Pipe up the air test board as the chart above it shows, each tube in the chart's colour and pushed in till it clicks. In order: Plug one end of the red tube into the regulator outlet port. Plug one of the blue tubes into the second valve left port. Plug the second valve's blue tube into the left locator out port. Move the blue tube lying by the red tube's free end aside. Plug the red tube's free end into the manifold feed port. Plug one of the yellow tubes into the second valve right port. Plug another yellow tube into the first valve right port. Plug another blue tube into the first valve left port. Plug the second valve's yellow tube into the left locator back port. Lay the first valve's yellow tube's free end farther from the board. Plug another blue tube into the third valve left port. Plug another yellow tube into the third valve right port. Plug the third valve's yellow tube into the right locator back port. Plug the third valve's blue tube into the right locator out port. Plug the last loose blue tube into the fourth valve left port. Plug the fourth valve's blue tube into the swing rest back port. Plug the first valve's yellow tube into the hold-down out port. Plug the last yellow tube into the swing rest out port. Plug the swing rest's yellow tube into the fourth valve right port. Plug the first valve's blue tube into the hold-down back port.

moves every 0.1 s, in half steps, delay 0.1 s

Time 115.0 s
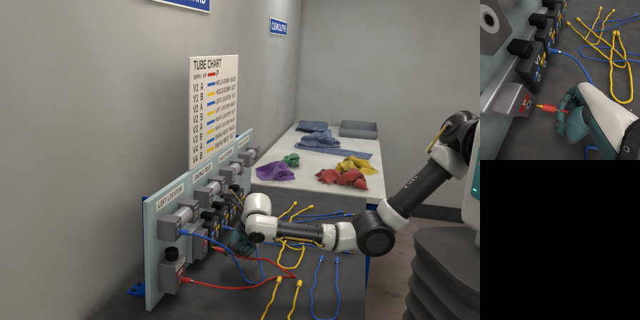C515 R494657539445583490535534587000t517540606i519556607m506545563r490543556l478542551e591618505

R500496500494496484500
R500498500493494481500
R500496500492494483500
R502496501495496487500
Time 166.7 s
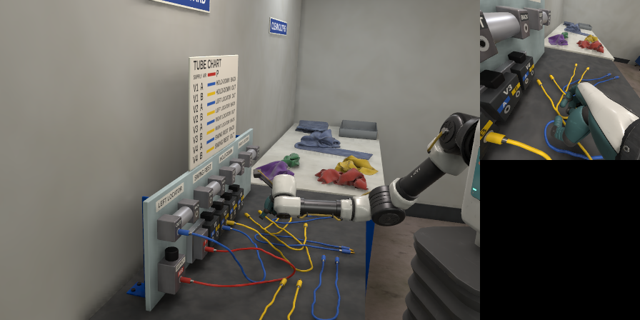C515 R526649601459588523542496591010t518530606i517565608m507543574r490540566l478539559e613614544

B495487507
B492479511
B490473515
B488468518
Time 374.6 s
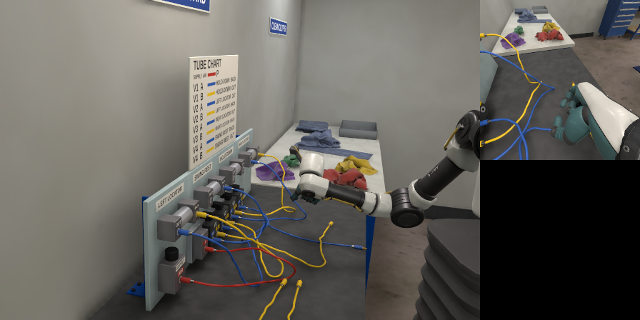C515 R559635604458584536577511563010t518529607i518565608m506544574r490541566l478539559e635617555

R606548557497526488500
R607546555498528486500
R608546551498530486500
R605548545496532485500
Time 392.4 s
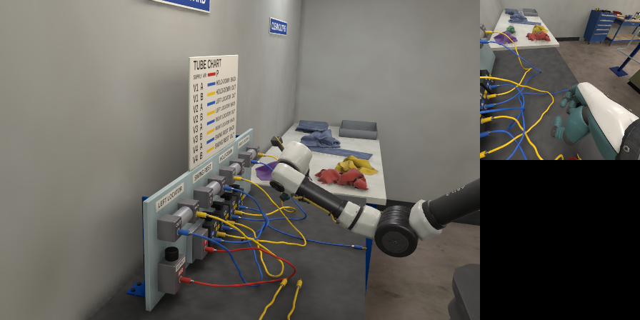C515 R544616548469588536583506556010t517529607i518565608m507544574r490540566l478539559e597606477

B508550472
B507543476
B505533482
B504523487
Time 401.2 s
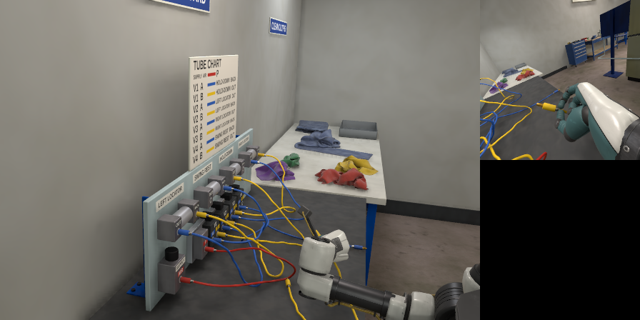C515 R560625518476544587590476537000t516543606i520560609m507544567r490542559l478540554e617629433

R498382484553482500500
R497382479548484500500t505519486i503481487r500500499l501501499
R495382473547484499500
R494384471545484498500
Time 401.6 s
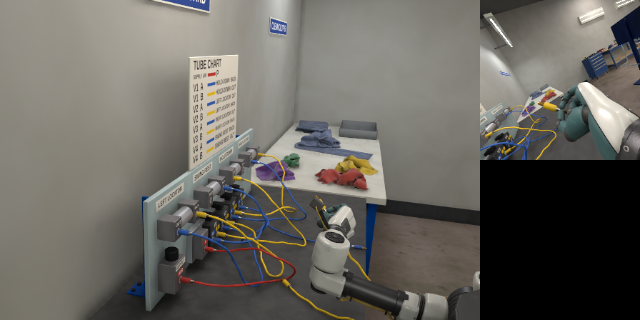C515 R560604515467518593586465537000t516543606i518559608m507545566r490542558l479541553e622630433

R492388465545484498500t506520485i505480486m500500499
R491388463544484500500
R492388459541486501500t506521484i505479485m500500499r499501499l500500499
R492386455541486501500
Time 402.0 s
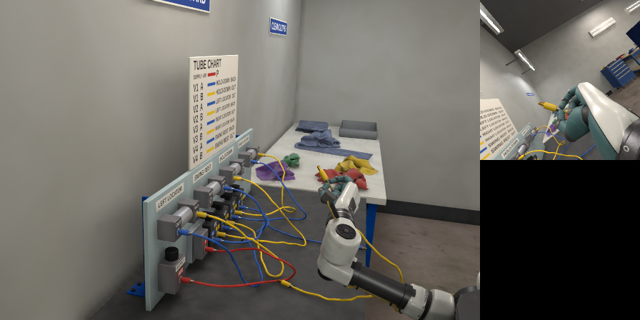C515 R557578507457488589582453533000t516543606i518560608m507545565r490542558l479541552e625630434

R494388451539486500500t506522483i505478484m500500499
R494392451539488500500
R497392448538490499500t506523481i505477483r500500499
R498392446538490499500
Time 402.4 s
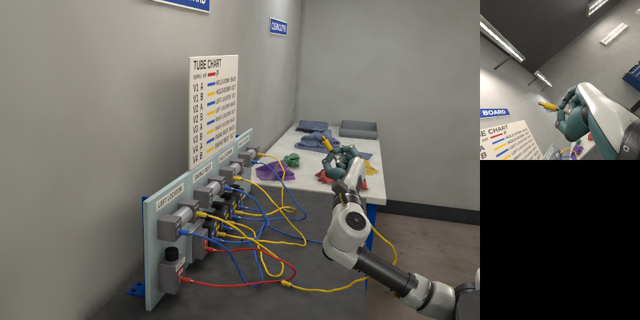C515 R556559498451469581580446527000t516544606i518560608m507545564r490543557l478541552e624630438

R499394445537490501500i506476482m500500499
R501394444537490501500
R505394441537492501500
R508396438537492501500
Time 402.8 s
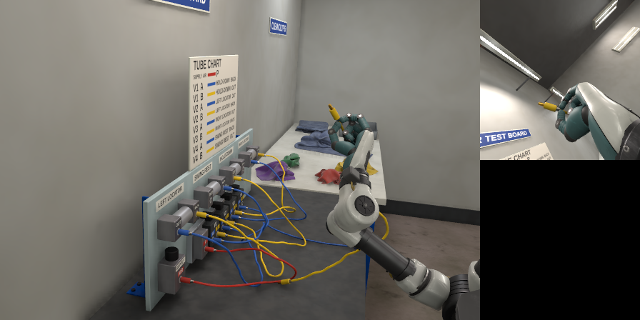C515 R556538487446450568578441518000t515544606i518560609m507545563r490543557l478541552e621628443

R511396437536494503500
R515398439536494503500
R520398437536494503500
R525400435535496505500
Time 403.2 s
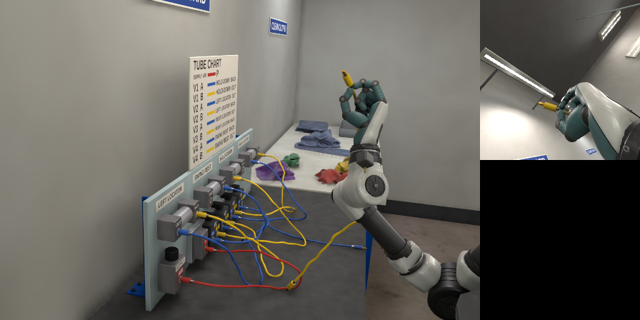C515 R559517474445435552579439507000t515544606i518560609m507545563r490543557l478541552e616624450

R525410439531496505500
R520430450524498504500
R516454465517498501500
R510472478511500500500
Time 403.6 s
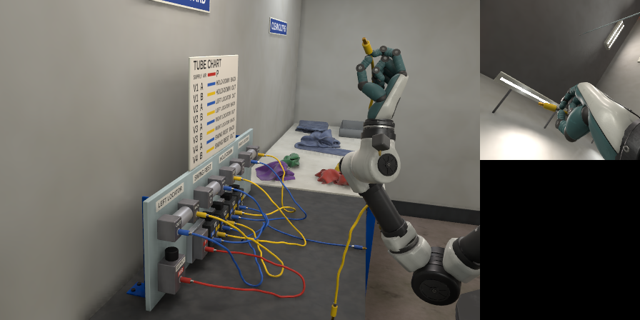C515 R563503464446425539581441498000t515544606i518560609m507545563r490543557l478541552e611619456

R506484487
R502492495502500501500
hold
hold
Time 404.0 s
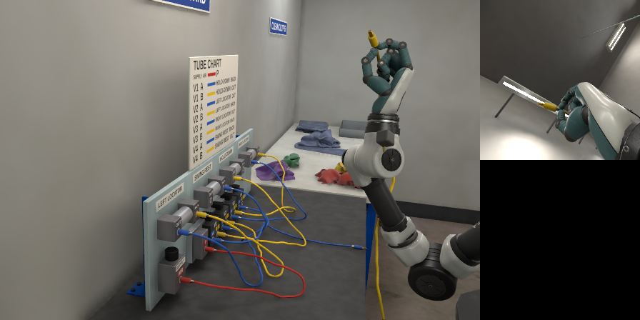C515 R564501463446424538581441496000t515544606i518560609m507545563r490543557l478541552e610618457

hold
hold
hold
R498498495
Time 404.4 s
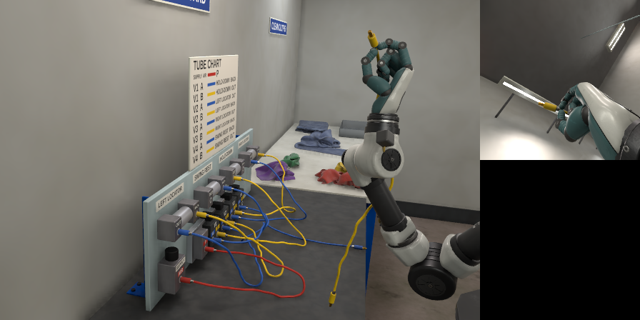C515 R564501463446424538581441496000t515544606i518560609m507545563r490543557l478541552e610618457

hold
hold
hold
hold
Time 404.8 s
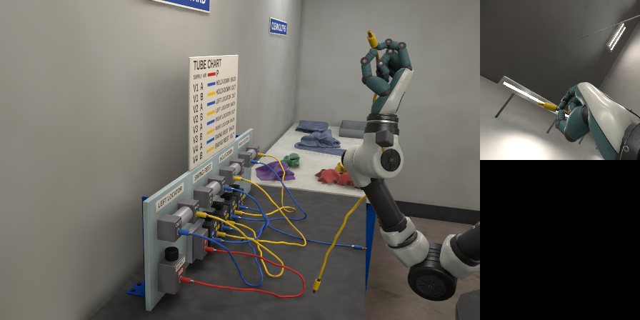C515 R564501463446424538581441496000t515544606i518560609m507545563r490543557l478541552e610618457

hold
B500496503
B499489508
B498481514
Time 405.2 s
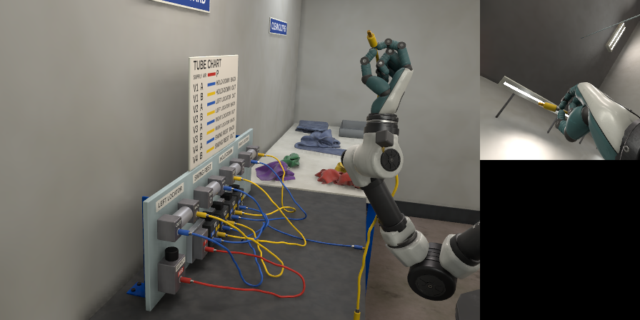C515 R563501463446424537581441497000t515544606i518560609m507545563r490543557l478541552e610618458

B497473520
B497466525
B497460530
B496456533
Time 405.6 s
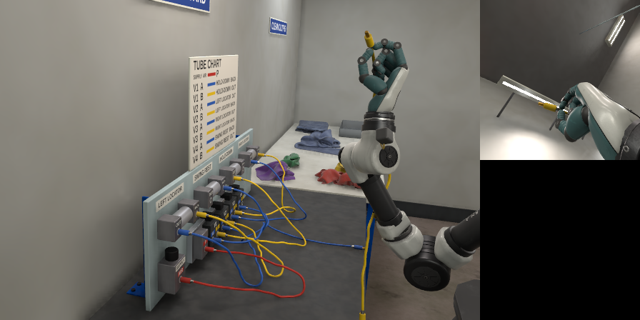C515 R564501472444424533581441503000t515544606i518560609m507545563r490543557l478541552e611618470

B496454535
B496452535
B496453535
B496455534
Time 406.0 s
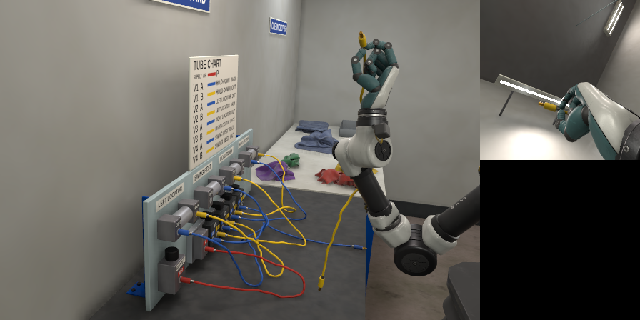C515 R562501485440424527580441512000t515544606i518560609m507545563r490543557l478541552e609618486

B497460530
B497464527
B498471522
B498479516
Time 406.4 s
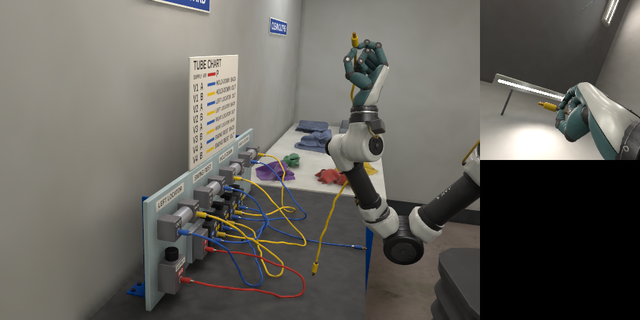C515 R561501493439424522579441518000t515544606i518560609m507545563r490543557l478541552e606618497

B499487510
B499495504
hold
hold
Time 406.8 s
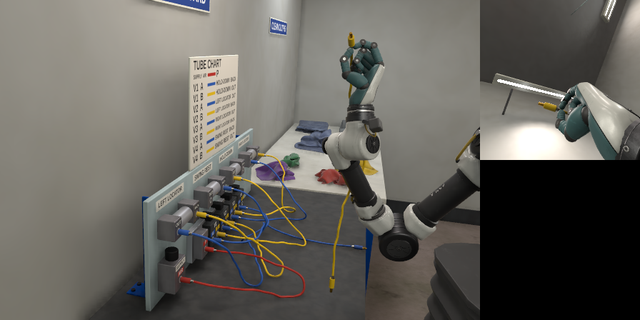C515 R560501493438424521579441519000t515544606i518560609m507545563r490543557l478541552e606618499

hold
hold
hold
hold
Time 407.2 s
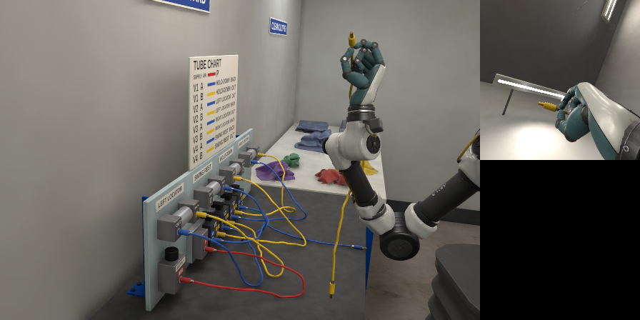C515 R560501494438424521578441519000t515544606i518560609m507545563r490543557l478541552e606618501

hold
hold
hold
hold
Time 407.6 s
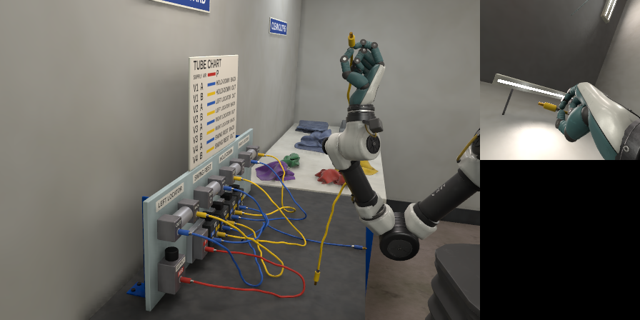C515 R560501494438424521579441519000t515544606i518560609m507545563r490543557l478541552e606618500

hold
hold
hold
hold
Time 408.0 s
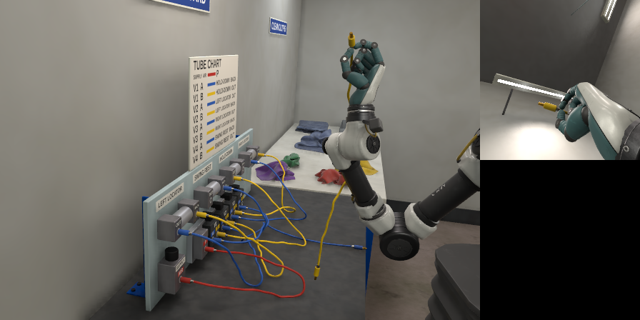C515 R560501494438424521578441519000t515544606i518560609m507545563r490543557l478541552e606618500

hold
hold
hold
hold
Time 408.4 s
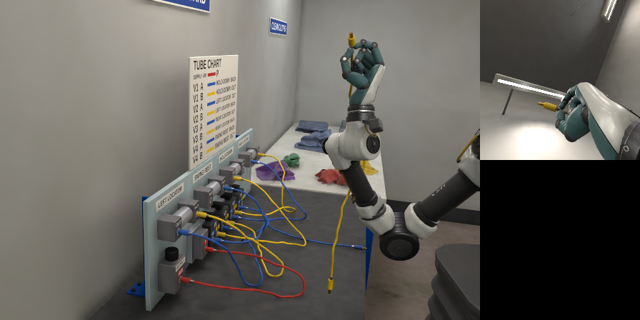C515 R560501494438424521578441519000t515544606i518560609m507545563r490543557l478541552e606618500

hold
hold
hold
hold
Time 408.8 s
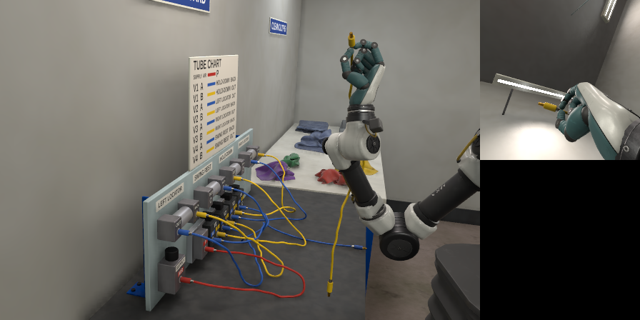C515 R560501494438424521578441519000t515544606i518560609m507545563r490543557l478541552e606618500

hold
hold
hold
hold
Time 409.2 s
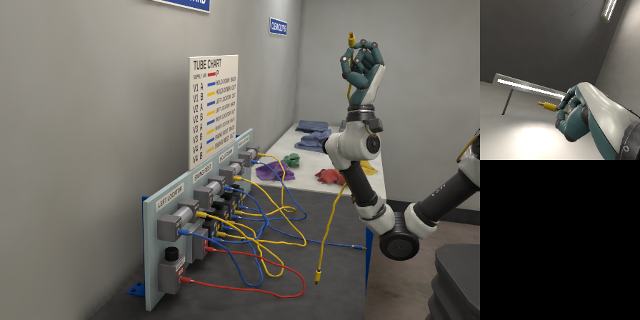C515 R560501494438424521578441519000t515544606i518560609m507545563r490543557l478541552e606618500

hold
hold
hold
hold
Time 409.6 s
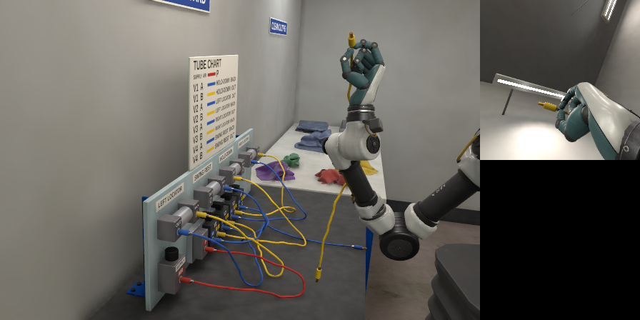C515 R560501494438424521578441519000t515544606i518560609m507545563r490543557l478541552e606618500

hold
hold
hold
hold
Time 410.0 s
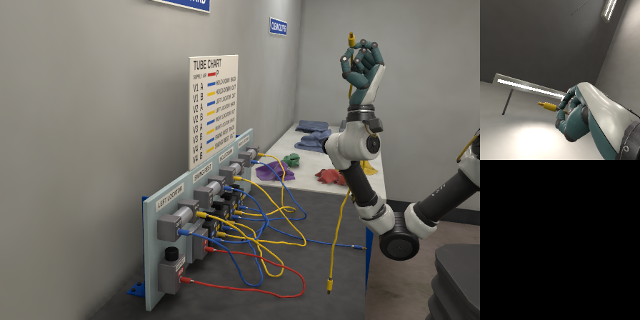C515 R560501494438424521578441519000t515544606i518560609m507545563r490543557l478541552e606618500

hold
hold
hold
hold
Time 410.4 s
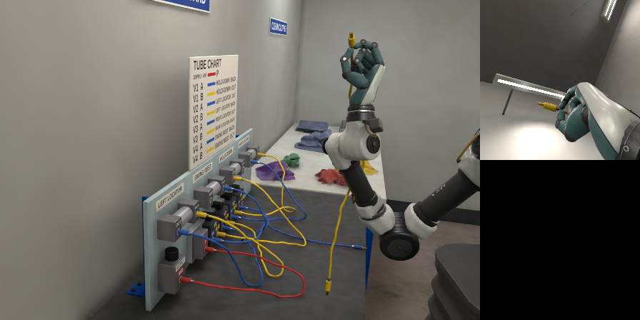C515 R560501494438424521578441519000t515544606i518560609m507545563r490543557l478541552e606618500

hold
hold
hold
hold
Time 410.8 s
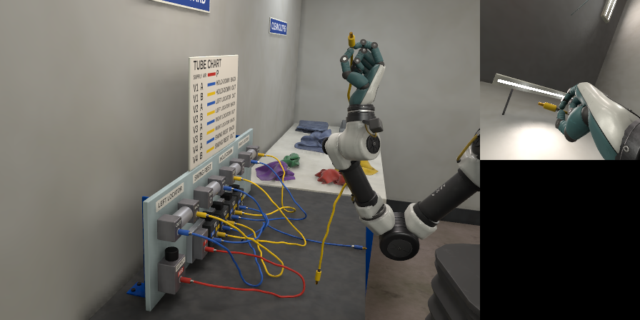C515 R560501494438424521578441519000t515544606i518560609m507545563r490543557l478541552e606618500

hold
hold
hold
hold
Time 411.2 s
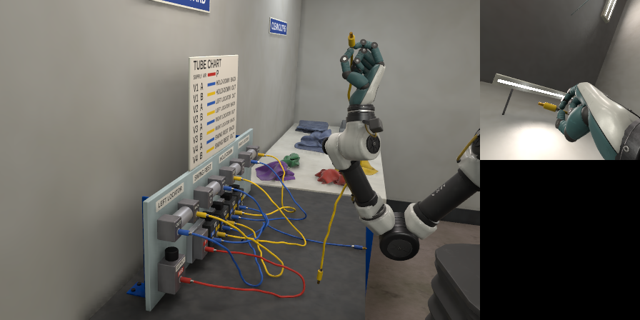C515 R560501494438424521578441519000t515544606i518560609m507545563r490543557l478541552e606618500

hold
hold
hold
hold
